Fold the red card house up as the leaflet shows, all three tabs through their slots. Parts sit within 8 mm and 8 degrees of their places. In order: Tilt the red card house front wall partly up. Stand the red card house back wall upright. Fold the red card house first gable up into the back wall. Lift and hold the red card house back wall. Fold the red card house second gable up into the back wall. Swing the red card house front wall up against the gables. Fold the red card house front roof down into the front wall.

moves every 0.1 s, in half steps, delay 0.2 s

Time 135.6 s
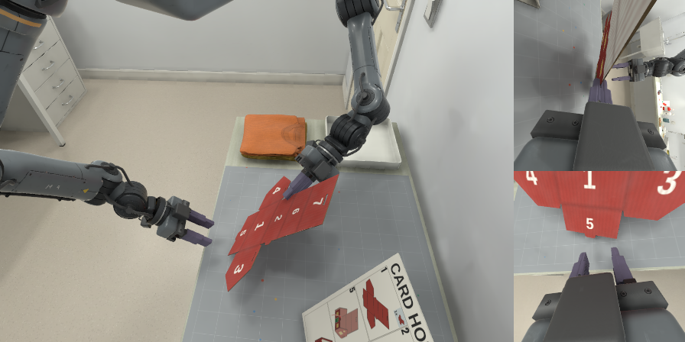C547 R460676361574568503504499400043e393565319 L511653372432553450428438532001e561578471

R477496446500472500500 L506508499489506482500
R489502435500474500500 L507508498490506483500
R501508421502474501500 L506508499490506483500
R516512407502472501500 L507510498491506481500
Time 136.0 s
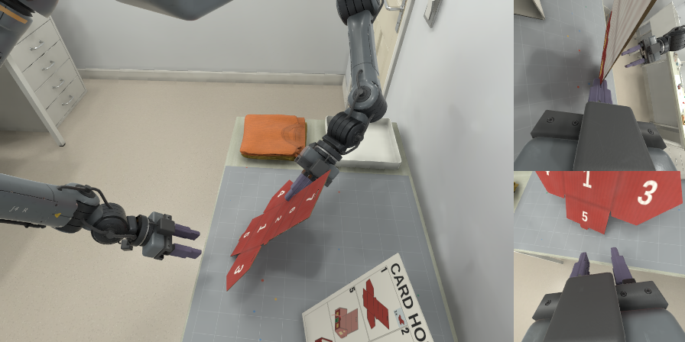C547 R454674350571568518525499403028e394557306 L512654371437559449422451539000e561577472

R527514406499472502500 L506508499491506481500
R534516416499472502500 L507508498491506481500
R541514434500474500500 L504514501491508481500
R549514449500474500500 L506516499490508483500
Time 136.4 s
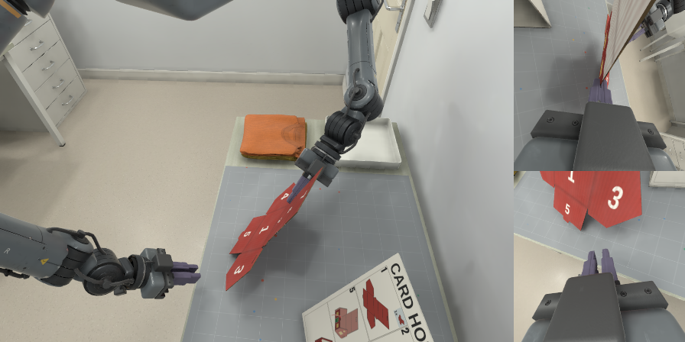C547 R458677330566568532544499410012e402554296 L514656371443563447419465546001e561577473

R554516460500472503500 L506516499490506483500
R559516467499472502500 L507518500491506481500
R561516471499474502500e566520481 L504518501491506481500
R557518477499474502500e572520483 L504516501491506481500
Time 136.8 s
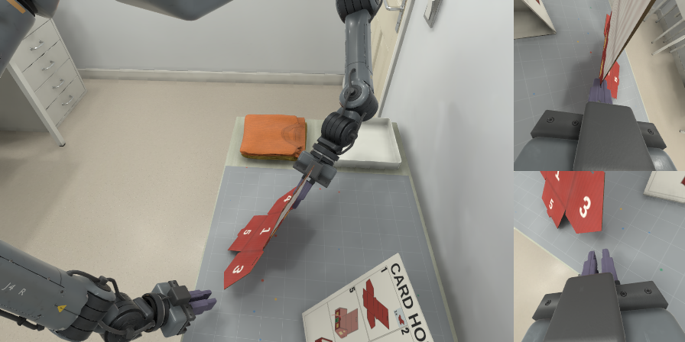C547 R469680319557569545562500421012e412557291 L515660370449566446417479553001e560577473

R552516483500472500500e570520489 L504514498490506483500
R541512495502476501500 L504512498490506483500
R530508507500482503500 L503510500492504487500
R522508521499488502500 L503508500496502492500
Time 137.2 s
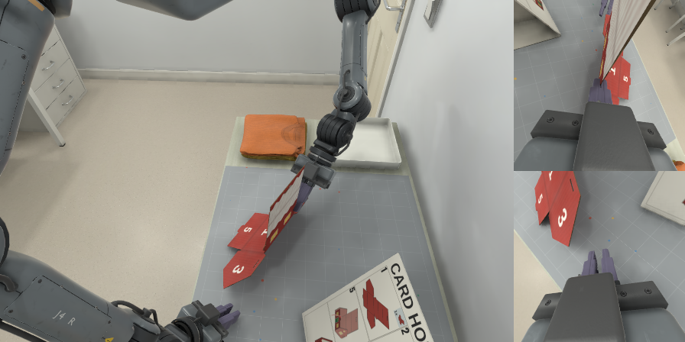C547 R481684315547569555576500435012e427561288 L516663370455569443418494557001e559577474

R525508531 L504506498
R528506540 L502504497
R533504546 L502504497
R528502540
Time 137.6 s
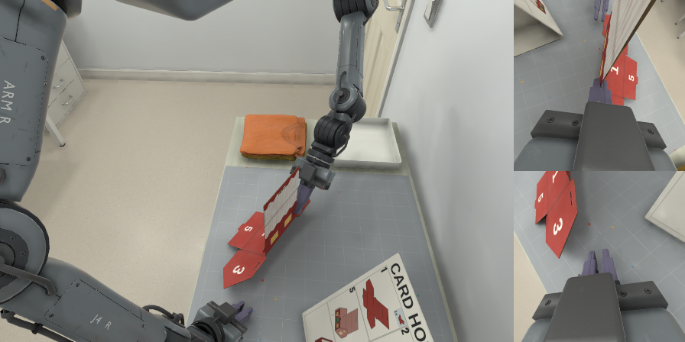C547 R487685320543569558581500441012e431563289 L517665370458570442419500559001e559578474

R514500518
hold
hold
hold
